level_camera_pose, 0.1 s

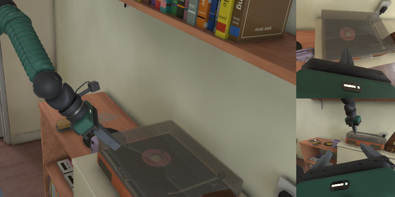R -341 607 654, 68 7 73, 70 -33 -63, 110. L -47 577 838, 67 73 12, 18 0 -98, 0. Base. Camera 1626, 4 45 89, 100 -9 0
R415652413568507573570467437110 L488644460567573512518500402000 B500500500

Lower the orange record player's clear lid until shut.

L488642459566574512518500402020
